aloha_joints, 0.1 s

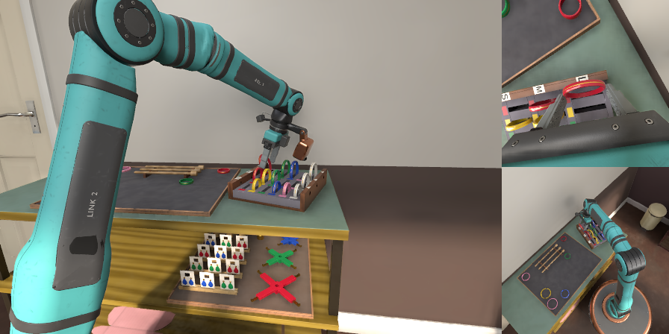R joints 48 15 95 19 75 72, 593 -480 68, 18 26 -95, 81 -58 0, 73. Camera -340 -292 314, 95 -13 -27, -14 -99 -3
[0.832, 0.254, 1.657, 0.330, 1.314, 1.263, 0.67]

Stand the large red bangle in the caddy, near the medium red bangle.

[0.820, 0.248, 1.658, 0.253, 1.291, 1.296, 0.65]
